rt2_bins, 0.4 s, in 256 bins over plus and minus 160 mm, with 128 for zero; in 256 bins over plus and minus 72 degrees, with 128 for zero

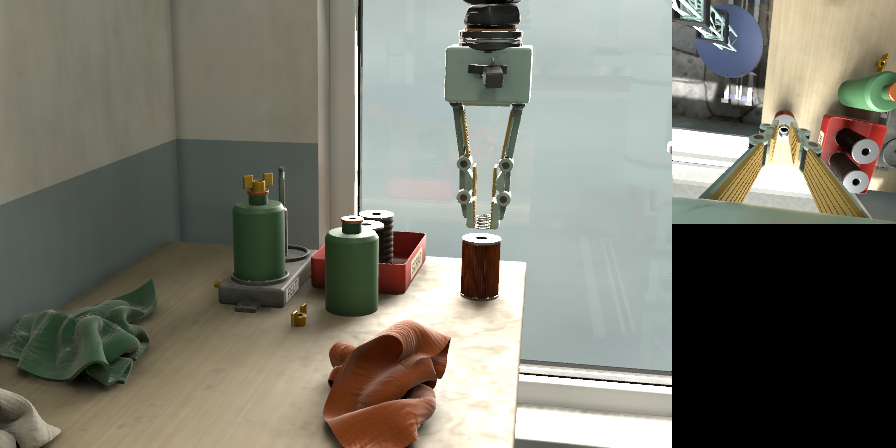R 387 451 132, 0 0 -100, 1 100 0, 21. Base. Camera -934 375 436, 95 22 -24, 22 -98 0

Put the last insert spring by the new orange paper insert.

0 129 129 118 128 128 128 231 128 128 128
